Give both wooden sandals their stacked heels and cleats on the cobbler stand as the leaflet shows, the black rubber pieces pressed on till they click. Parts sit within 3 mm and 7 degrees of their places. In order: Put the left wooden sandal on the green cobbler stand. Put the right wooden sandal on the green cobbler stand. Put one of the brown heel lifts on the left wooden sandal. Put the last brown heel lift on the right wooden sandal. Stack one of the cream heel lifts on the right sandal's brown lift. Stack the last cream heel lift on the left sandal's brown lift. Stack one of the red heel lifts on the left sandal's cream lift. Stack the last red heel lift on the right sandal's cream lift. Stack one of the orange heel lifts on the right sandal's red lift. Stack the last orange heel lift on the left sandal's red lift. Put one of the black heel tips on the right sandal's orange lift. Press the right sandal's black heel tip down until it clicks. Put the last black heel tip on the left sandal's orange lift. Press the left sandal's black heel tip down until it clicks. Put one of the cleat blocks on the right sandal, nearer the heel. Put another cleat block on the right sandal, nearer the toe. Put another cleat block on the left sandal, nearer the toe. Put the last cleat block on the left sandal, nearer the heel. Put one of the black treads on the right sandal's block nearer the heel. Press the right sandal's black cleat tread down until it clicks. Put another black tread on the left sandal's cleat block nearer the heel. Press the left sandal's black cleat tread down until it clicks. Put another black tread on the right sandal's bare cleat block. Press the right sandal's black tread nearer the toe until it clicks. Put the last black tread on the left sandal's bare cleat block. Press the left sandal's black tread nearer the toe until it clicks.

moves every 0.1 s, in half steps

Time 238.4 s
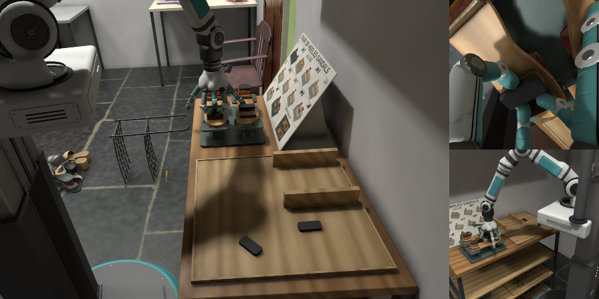C534 R487636516500600499504499400033t500475633i602467639m515519632r485519632l405469643e448488476

Ri502499498l497499498
Rt500499500i506498495l490497493
Ri508497493l488496492
Rm500501500r500501500l488496491
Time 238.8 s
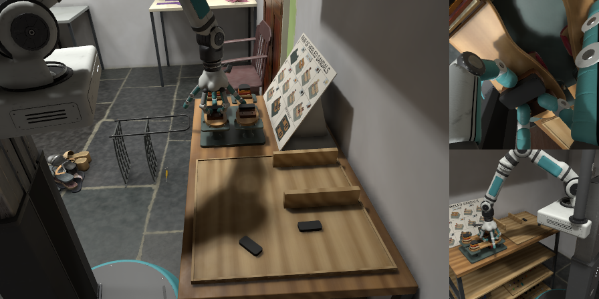C534 R486636516500600499504499400036t500473633i604466637m516521632r484521632l395466636e448488476

Ri506498495l491497493
hold
hold
R499496497i504499497l497499497
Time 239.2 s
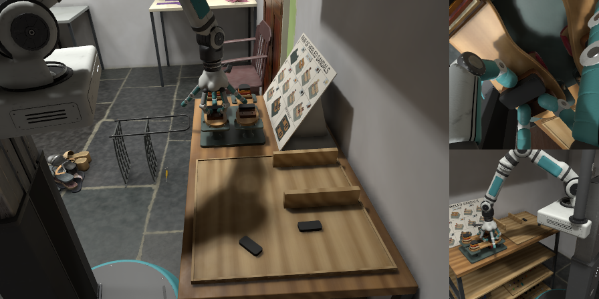C534 R487636516500600499504499400037t500473633i608465634m516522632r484522632l390464632e448488476

R499492497i504499497l497499497
R498484499i504499496
R498476499i503499497
R497482501503500499500i503499497
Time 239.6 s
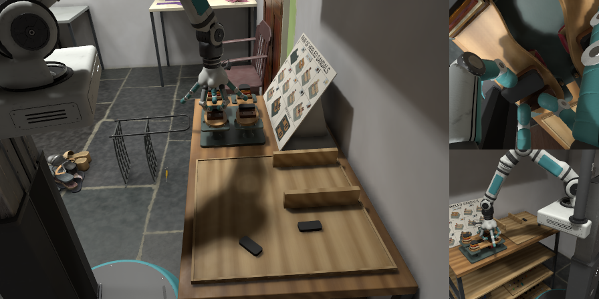C534 R486633516500600499504499400037t500473633i610464632m516522632r484522632l389464631e447486475

R496494502
hold
Ri503499497
hold
Rt500504500i502499498m498497500r502497500
